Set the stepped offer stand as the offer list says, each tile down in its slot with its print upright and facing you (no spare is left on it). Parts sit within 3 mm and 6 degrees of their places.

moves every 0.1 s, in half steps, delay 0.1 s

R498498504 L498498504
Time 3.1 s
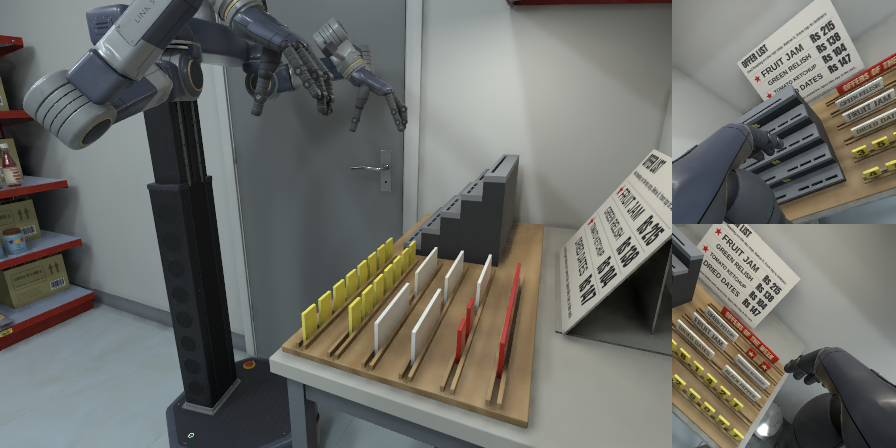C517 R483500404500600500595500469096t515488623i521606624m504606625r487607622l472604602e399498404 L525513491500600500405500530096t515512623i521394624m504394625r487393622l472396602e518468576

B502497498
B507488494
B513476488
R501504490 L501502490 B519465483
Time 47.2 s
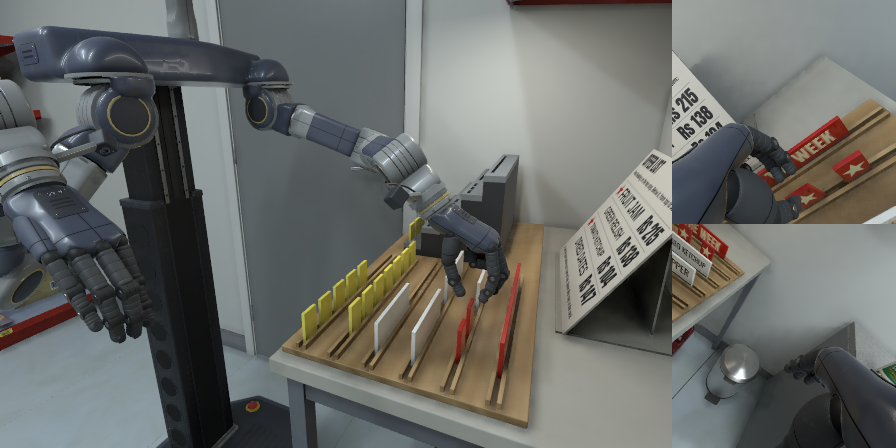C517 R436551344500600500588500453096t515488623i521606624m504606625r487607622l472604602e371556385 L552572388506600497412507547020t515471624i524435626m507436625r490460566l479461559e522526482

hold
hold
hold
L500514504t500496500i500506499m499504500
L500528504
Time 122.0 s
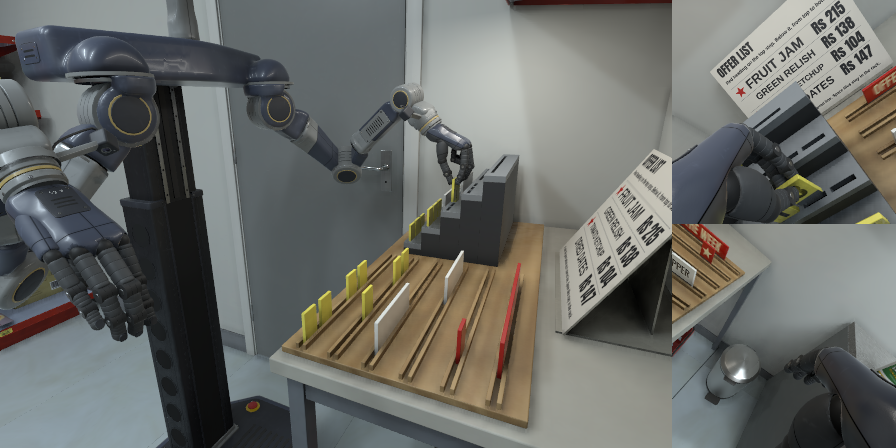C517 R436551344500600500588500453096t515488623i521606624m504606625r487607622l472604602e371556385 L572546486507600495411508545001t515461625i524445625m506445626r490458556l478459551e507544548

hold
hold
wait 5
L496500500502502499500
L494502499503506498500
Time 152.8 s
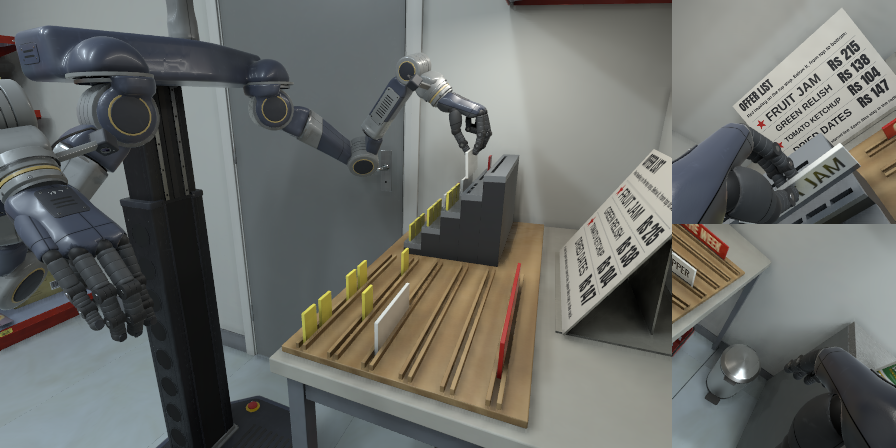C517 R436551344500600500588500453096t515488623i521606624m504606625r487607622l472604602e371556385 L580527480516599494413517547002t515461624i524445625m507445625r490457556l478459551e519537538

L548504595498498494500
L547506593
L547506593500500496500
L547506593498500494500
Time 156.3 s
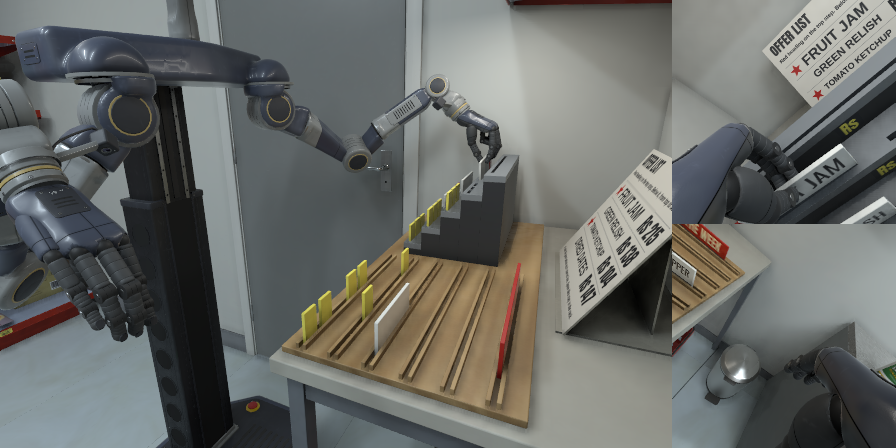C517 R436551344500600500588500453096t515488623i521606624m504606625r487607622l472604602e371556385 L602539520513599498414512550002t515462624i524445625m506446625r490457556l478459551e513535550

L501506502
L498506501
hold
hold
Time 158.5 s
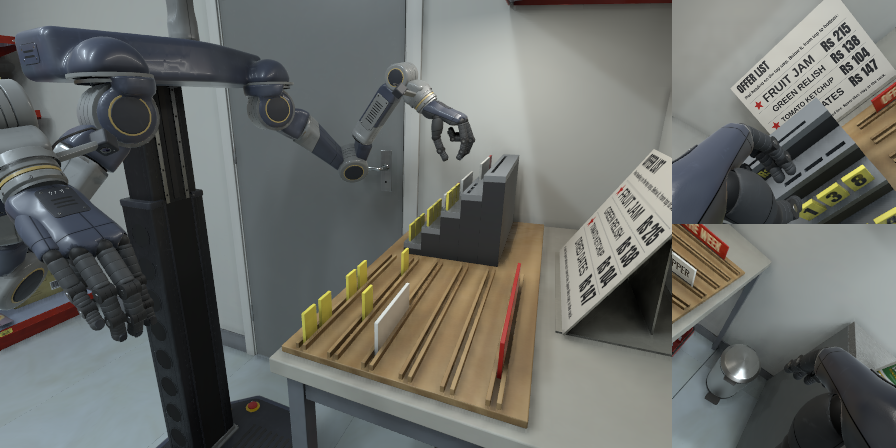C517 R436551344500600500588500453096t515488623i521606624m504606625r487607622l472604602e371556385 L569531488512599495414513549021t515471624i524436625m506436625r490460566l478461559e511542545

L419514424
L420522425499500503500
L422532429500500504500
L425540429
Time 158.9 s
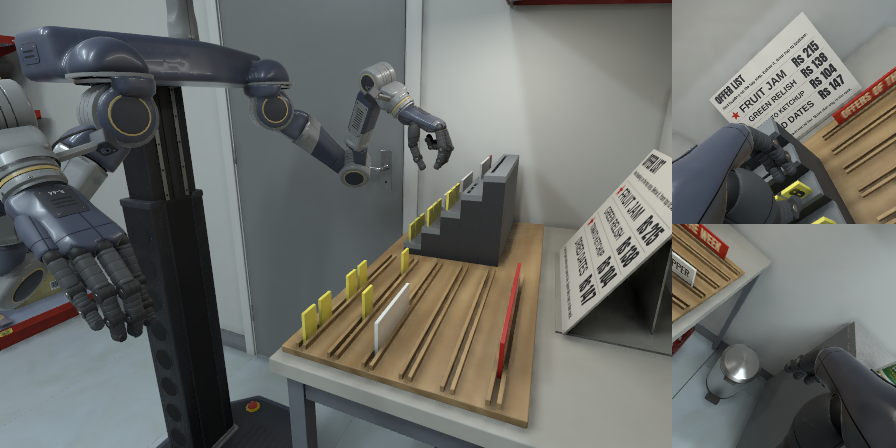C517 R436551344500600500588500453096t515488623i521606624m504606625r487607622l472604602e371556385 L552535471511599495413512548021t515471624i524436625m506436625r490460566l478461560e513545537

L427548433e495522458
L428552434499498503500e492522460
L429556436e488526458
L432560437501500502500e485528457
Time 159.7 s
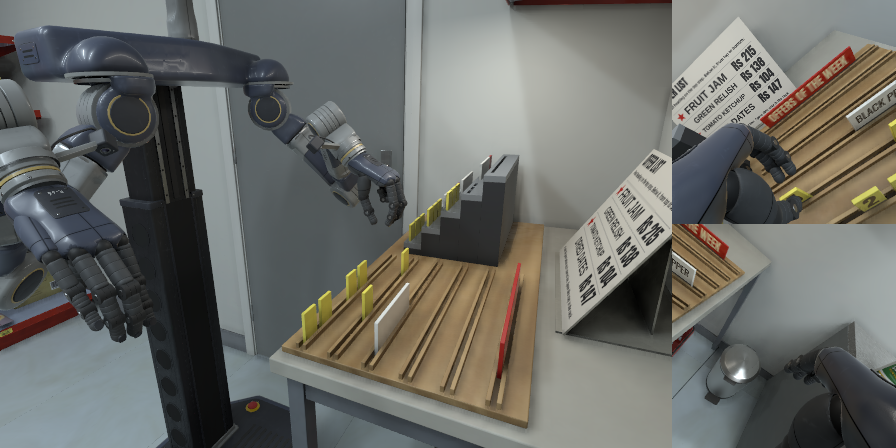C517 R436551344500600500588500453096t515488623i521606624m504606625r487607622l472604602e371556385 L521559442508600496412509547021t515471624i524436625m506436625r490460566l478461560e508556518

L460552463499500503500e479518482
L477540482
L490522495
hold
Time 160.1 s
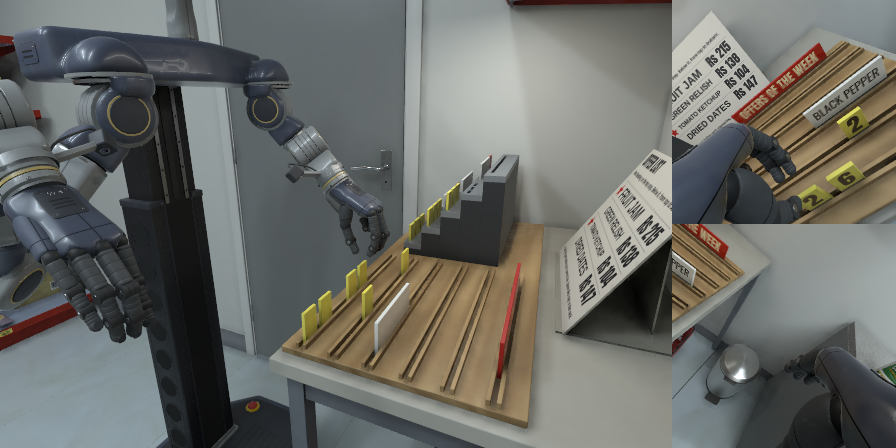C517 R436551344500600500588500453096t515488623i521606624m504606625r487607622l472604602e371556385 L512571433506600496412507547021t515471624i524436625m506436625r490460566l478461560e504560514

hold
hold
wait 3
L500500504
hold
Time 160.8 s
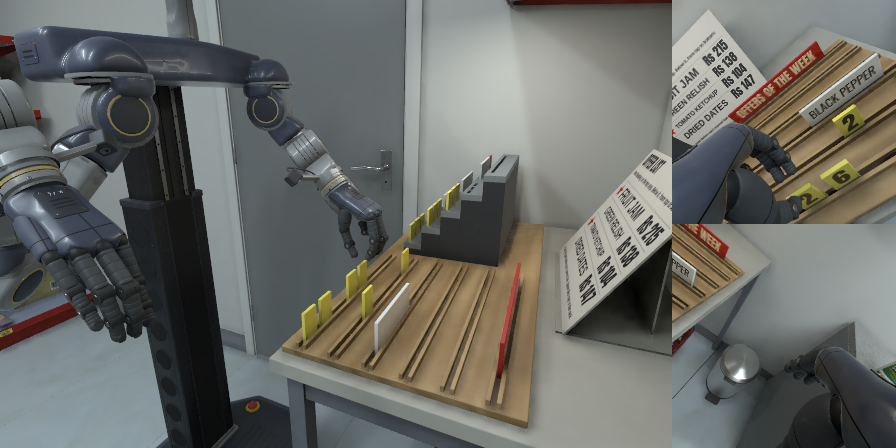C517 R436551344500600500588500453096t515488623i521606624m504606625r487607622l472604602e371556385 L512572433506600496412507547021t515471624i524436625m506436625r490460566l478461560e503561514

hold
L499498503
hold
L501506502t500495500i500504500m500504500
L501522502
L501530502t500495500i500504500m500504500
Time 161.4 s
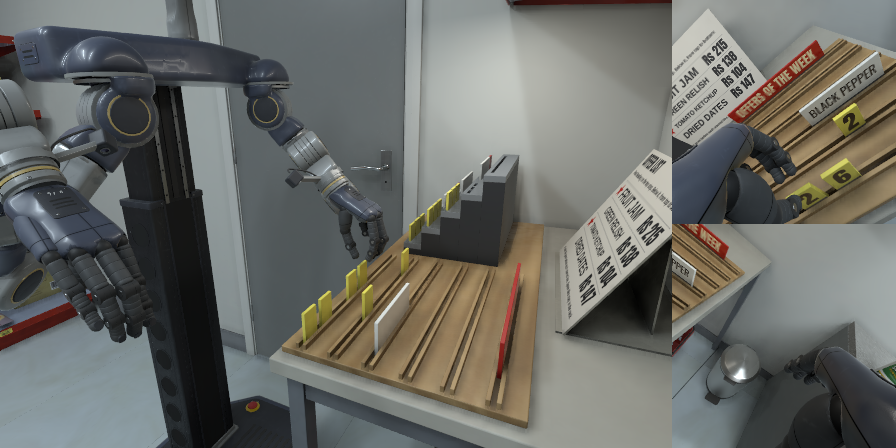C517 R436551344500600500588500453096t515488623i521606624m504606625r487607622l472604602e371556385 L512573433506600496412507547016t515469624i524438625m506438625r490460566l478461560e503561515

L499526503t500495500i500504500m500504500
L499516503t500496500i500504500m500504500
L499506503500500500500t500495500i500504500m500505500
Lt500495500i500505500m500505500
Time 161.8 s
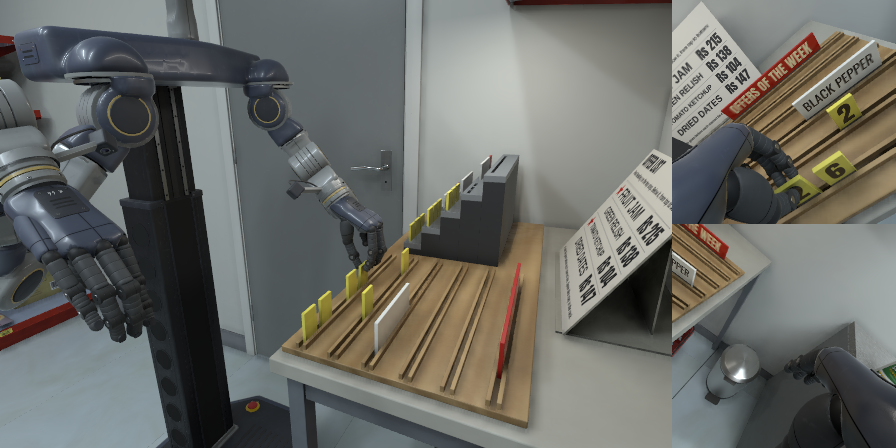C517 R436551344500600500588500453096t515488623i521606624m504606625r487607622l472604602e371556385 L512578433506600496412507547006t515463624i524443625m506443625r490460566l478461560e500563517

Lt500500499i500505500m500501500
Lt500497498i499501499m500501499
Lt501491497i499501499m500503498r500500498l500500498
Lt501486496i498503498m500505498r500500497l501500497
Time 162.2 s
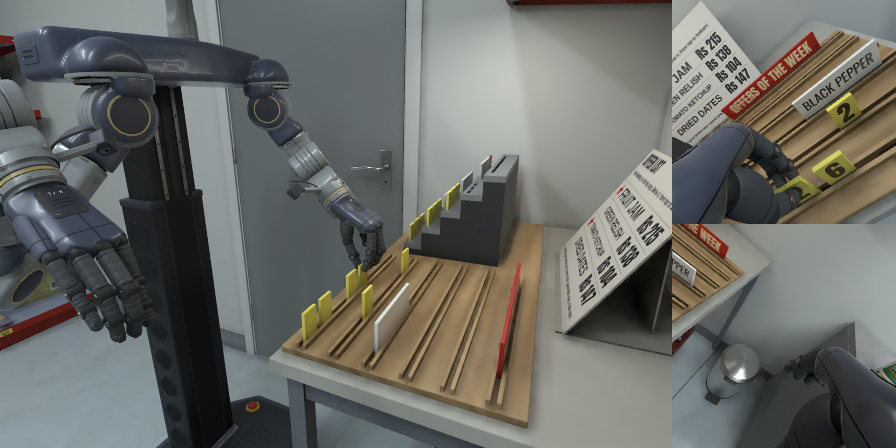C517 R436551344500600500588500453096t515488623i521606624m504606625r487607622l472604602e371556385 L512578433506600496412507547004t515463624i524445625m506445625r490460566l478461560e500563517

L499486503i499505498r500500497
L499460503t501489497r500500497l501499497
L504432507m499506497r500500497e538472471
L513414513r500500497l500500498e549462469
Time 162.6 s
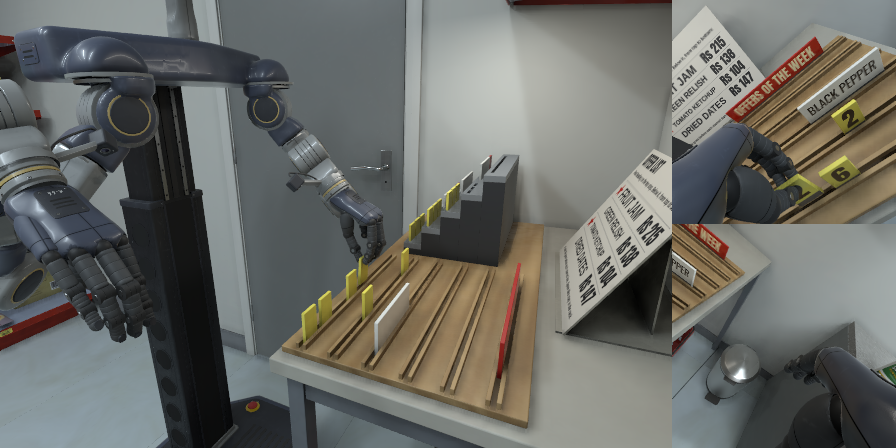C517 R436551344500600500588500453096t515488623i521606624m504606625r487607622l472604602e371556385 L512572433506600496412507547002t515461624i524444625m507444626r490460562l479460556e501562515

L530412526r500500497l500500498e546462483
L550420542e536466508
L566434555t501489496r500499497l500499498e526472531
L573444560e519476542
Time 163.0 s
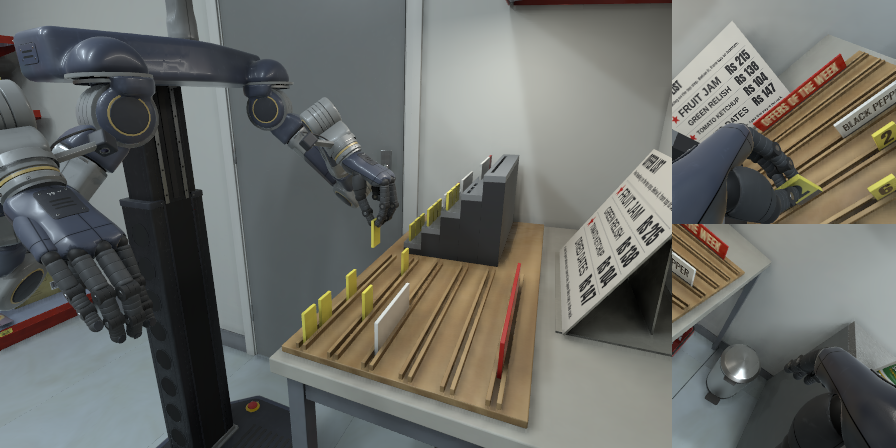C517 R436551344500600500588500453096t515488623i521606624m504606625r487607622l472604602e371556385 L521554440506600496412507547002t515461624i524444625m506445625r491460559l479460553e511554513

L577450562e516478544
L577452562r499499499l500499498e516476544
L578452560499498498500e515474543
L579452561
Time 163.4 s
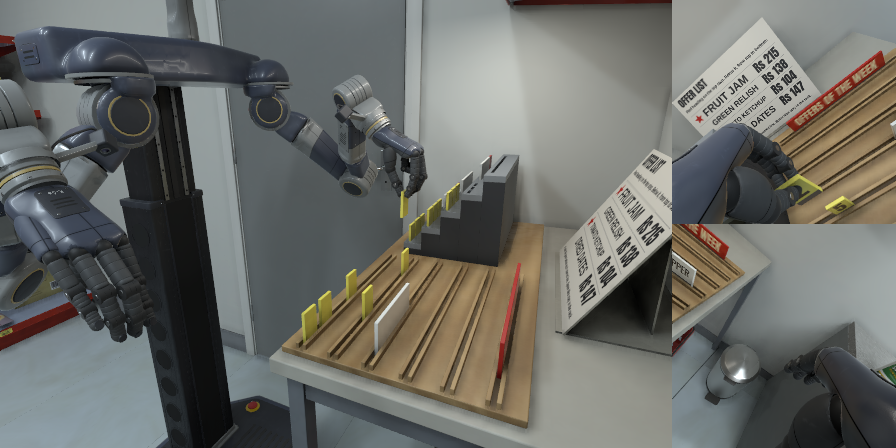C517 R436551344500600500588500453096t515488623i521606624m504606625r487607622l472604602e371556385 L538543453506600496412507547002t515461624i524444625m506445625r490459557l478458551e515549522

L578456564r500498499
L580462563
L583470564
L584476565
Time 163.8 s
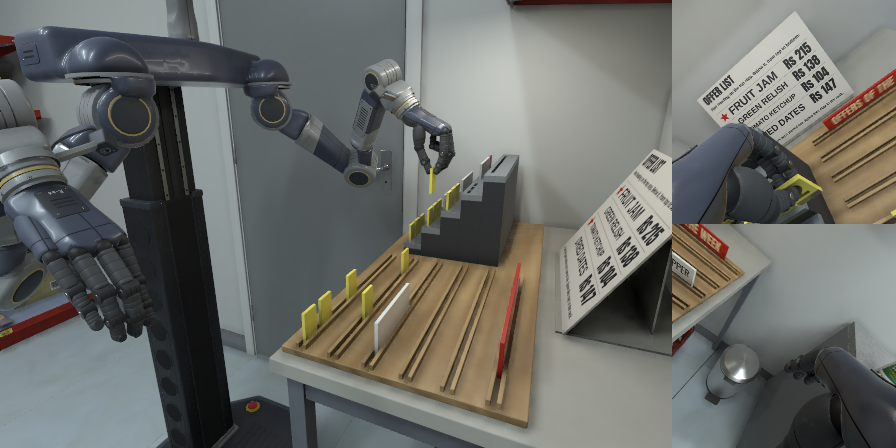C517 R436551344500600500588500453096t515488623i521606624m504606625r487607622l472604602e371556385 L556534466506600496412507547002t515461624i524444625m506445625r490457556l478458551e517544530

L583482568501498497500e501478535
L583490568
L582498566
L579504561
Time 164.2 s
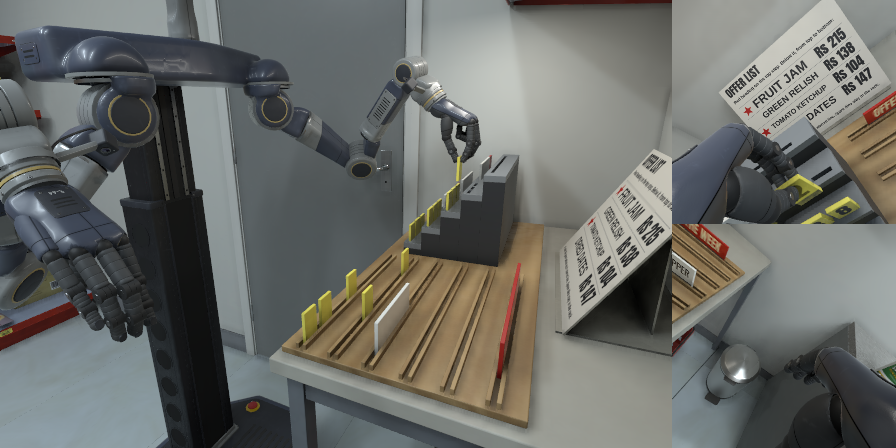C517 R436551344500600500588500453096t515488623i521606624m504606625r487607622l472604602e371556385 L575531481507600496412508546002t515461624i524444625m506445625r490457556l478458550e517539537

L563512550
L540520534
L519516519
L504506507
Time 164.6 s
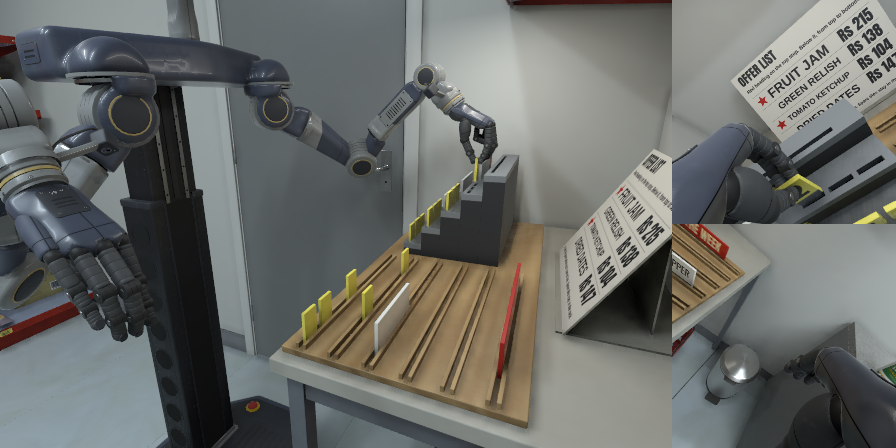C517 R436551344500600500588500453096t515488623i521606624m504606625r487607622l472604602e371556385 L587535490507600496412508546002t515461624i524444625m506445625r490457556l478458550e517538540

hold
L497500499
hold
hold
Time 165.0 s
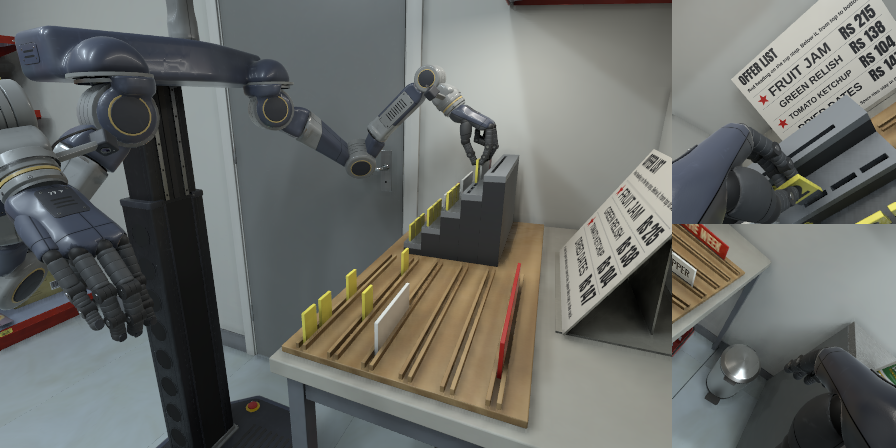C517 R436551344500600500588500453096t515488623i521606624m504606625r487607622l472604602e371556385 L587535491507600496412508546002t515461624i524444625m506445625r490457556l478458550e516538540

hold
L496498498
hold
hold
hold
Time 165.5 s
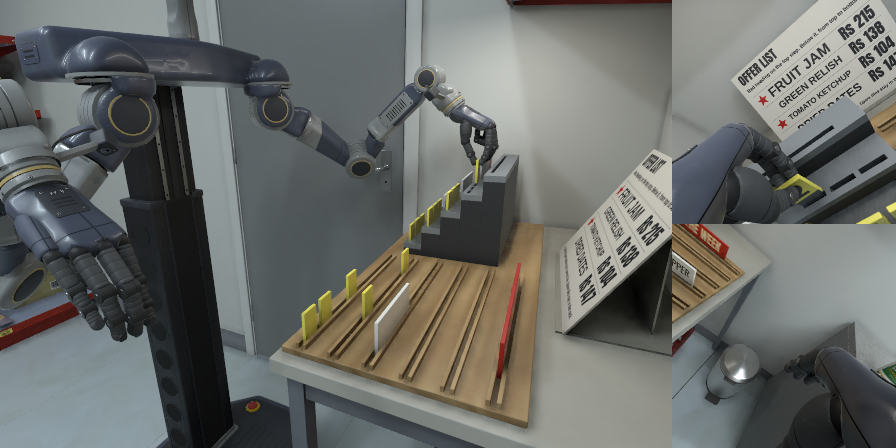C517 R436551344500600500588500453096t515488623i521606624m504606625r487607622l472604602e371556385 L587535490507600496412508546002t515461624i524444625m506445625r490457556l478458550e516538540

L497500502
L495502503501502502500
L494502502503504501500
L496502500
L498504501
L499506503
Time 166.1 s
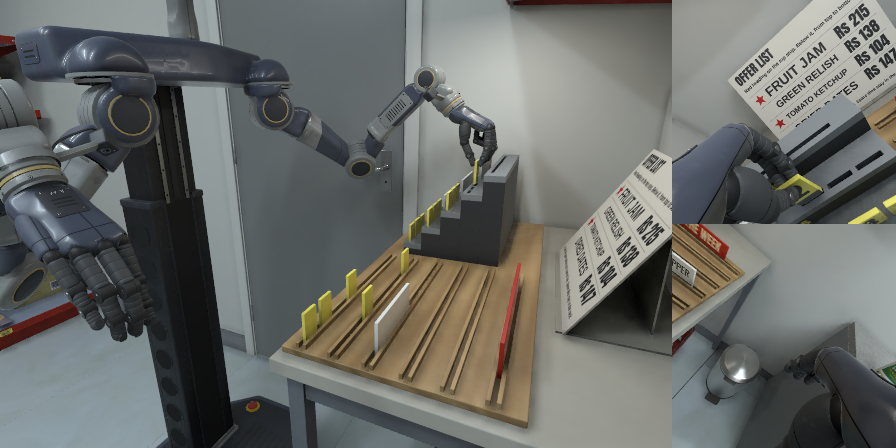C517 R436551344500600500588500453096t515488623i521606624m504606625r487607622l472604602e371556385 L587536490507600497413507548002t515461624i524444625m506445625r490457556l478458550e516539540

L498508501
L498508501
L498508501
L498508501
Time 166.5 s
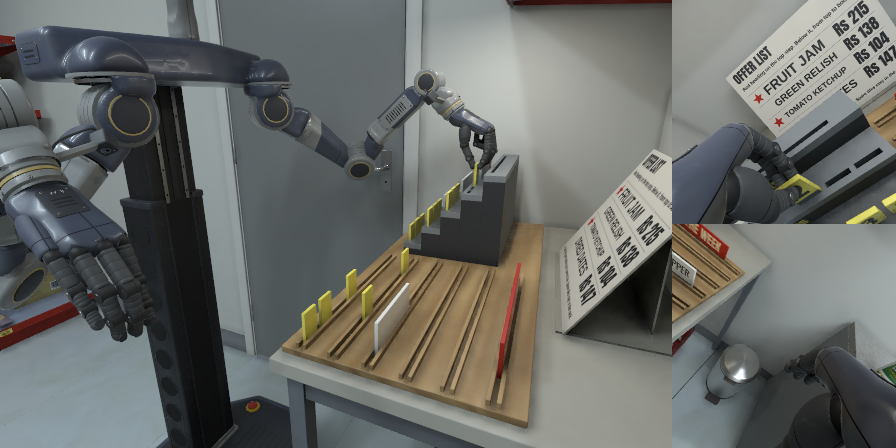C517 R436551344500600500588500453096t515488623i521606624m504606625r487607622l472604602e371556385 L587538490507600497413507548002t515461624i524444625m506445625r490457556l478458550e515540540

L498510501
L498510501
L497508502
hold
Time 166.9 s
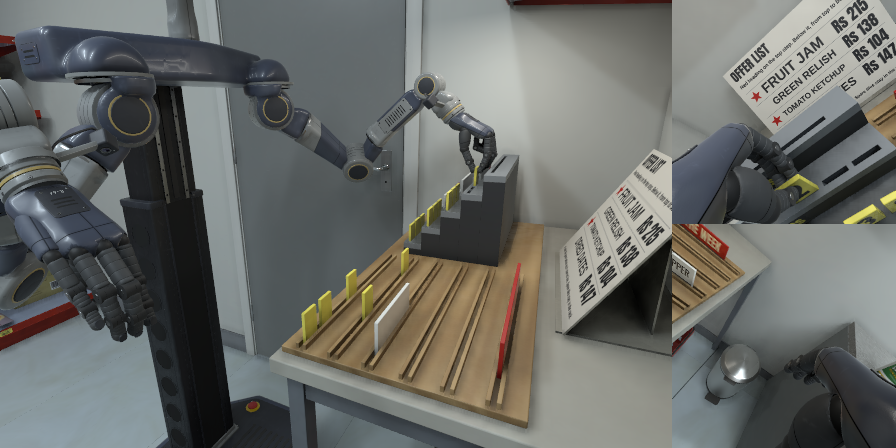C517 R436551344500600500588500453096t515488623i521606624m504606625r487607622l472604602e371556385 L587540490507600497413507548002t515461624i524444625m506445625r490457556l478458550e515541540

L498500501
hold
hold
Lt500495498i499502499m500503498
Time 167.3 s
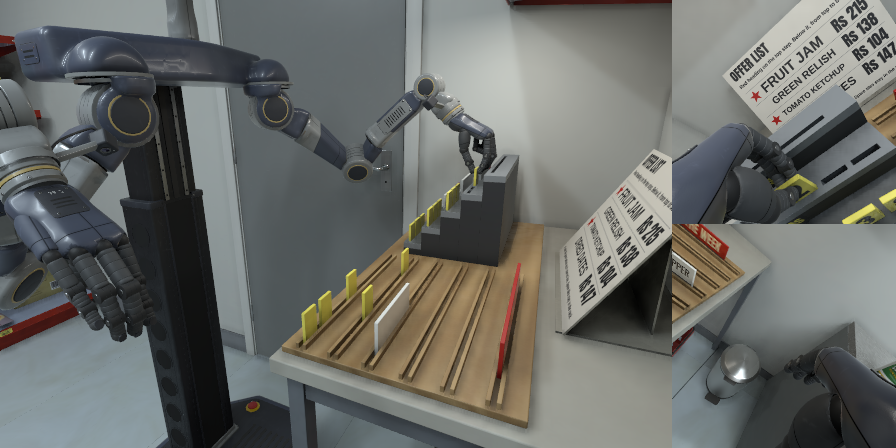C517 R436551344500600500588500453096t515488623i521606624m504606625r487607622l472604602e371556385 L587540490507600497413507548002t515461624i524444625m506445625r490457556l478458550e514542540

L498498501t500499500i500501500m500501500e500496507
L497496502499500498500t500501500i500498500m500498500
L497496502497500495500t500502500i500497500m500497500
L497496502496500493500t500503500i500496500m500496500
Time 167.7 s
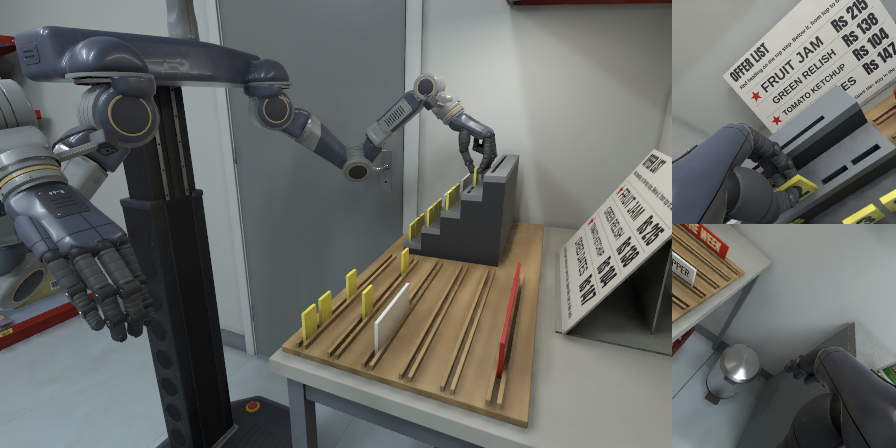C517 R436551344500600500588500453096t515488623i521606624m504606625r487607622l472604602e371556385 L587540490507600497413508548004t515463625i524444625m506444625r490457556l478458550e514541541

L496492500496500493500t500508500i500493500m500493500r500501502l500501501
L493478497r500503503l500502505
L487464491r500502506l500501504
L467470471r500501504l501502504
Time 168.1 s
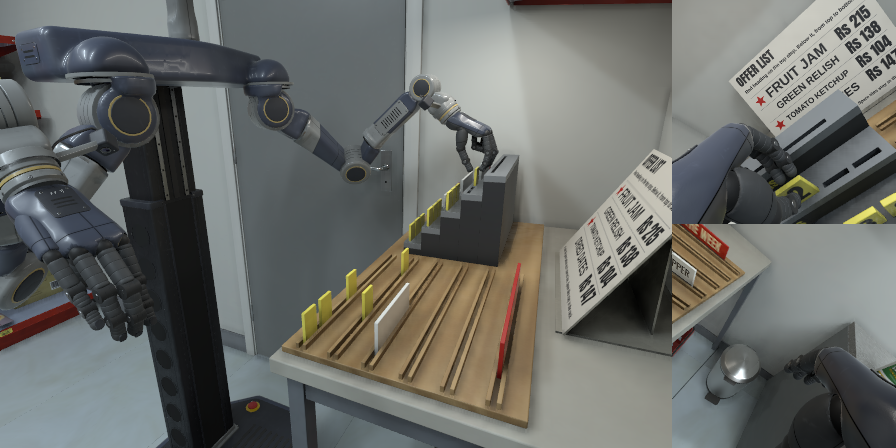C517 R436551344500600500588500453096t515488623i521606624m504606625r487607622l472604602e371556385 L586538490511599494413513548018t515469625i524437625m506437625r490459558l478459552e513542541

L449488449l501501504
L435508435r500500502l501501504
L426522428501500502500r500500502e496522474
L423526423r500500502e496520472
